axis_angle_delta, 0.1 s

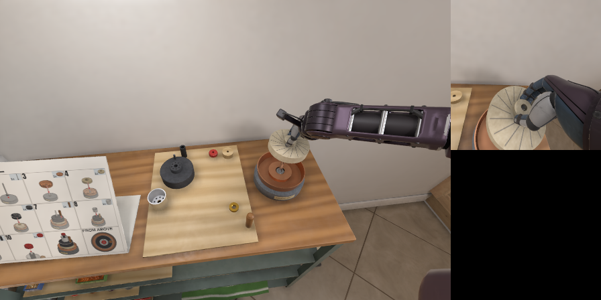R 545 -260 219, 16 22 -96, 80 -60 0, 28, tips 12 17 104, 20 57 105, 4 58 105, -8 36 47, -18 35 43. Base. Camera 130 -14 666, 66 -8 -75, -13 -99 0

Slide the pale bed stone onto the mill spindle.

position: -0.1 0.0 -3.5; gripper: 1.3; thumb: 0.5 3.6 -1.6; index: -0.2 -2.0 -0.8; middle: 0.1 -2.0 -0.9; ring: 0.0 0.0 0.0; little: 0.0 0.0 0.0
base: 0.0 0.0 0.0
